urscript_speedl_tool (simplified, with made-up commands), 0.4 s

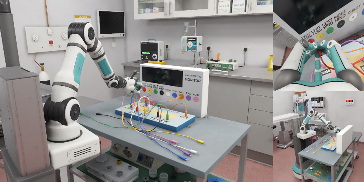R 14 386 1547, 68 35 65, -15 93 -34, 9, tips 0 -11 142, 9 -4 142, 11 8 144, -10 9 143, -10 -3 142. Base. Camera 537, -1 26 97, 100 2 0

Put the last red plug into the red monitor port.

speedl(in_tool([-0.083, 0.021, 0.108, 0.03, -0.11, -0.05]), a=5)
rq_move(255)
set_thumb([0.000, 0.000, 0.000])
set_index([0.000, 0.000, 0.000])
set_middle([0.000, 0.000, 0.000])
set_ring([0.000, 0.000, 0.000])
set_little([0.000, 0.000, 0.000])
set_base([0.000, 0.000, 0.000])
